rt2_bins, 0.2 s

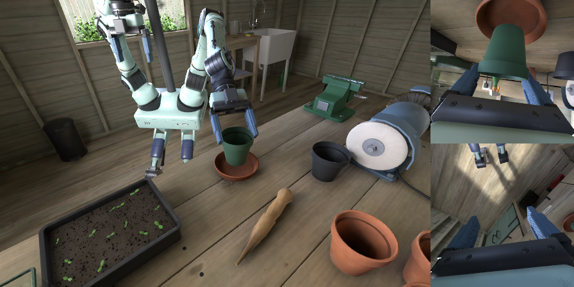R 292 58 253, 0 0 -100, 0 100 0, 94. L 526 411 115, 75 30 -59, -37 93 0, 83. Camera 979 424 411, -81 -13 -58, -13 99 -4

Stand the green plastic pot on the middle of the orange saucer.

0 128 128 128 128 128 128 0 128 128 127 128 128 128 35
